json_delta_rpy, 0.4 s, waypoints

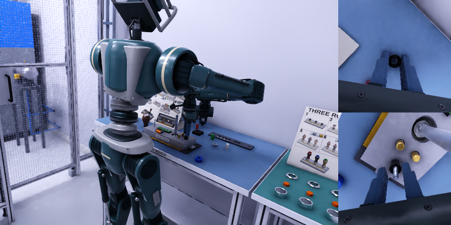R 285 -119 78, 0 0 -100, 63 77 0, 25. L 609 -15 35, 40 24 -89, 52 -85 1, 19. Base. Camera -655 -759 540, 74 60 -30, 65 -76 8

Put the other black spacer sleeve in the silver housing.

{"right": {"position": {"x": -19.5, "y": -34.4, "z": 37.8}, "rotation": {"roll": 5.5, "pitch": 6.7, "yaw": 0.3}}, "left": {"position": {"x": -37.5, "y": -38.1, "z": 48.2}, "rotation": {"roll": -0.1, "pitch": 0.0, "yaw": -5.6}, "grip": 0.00}}
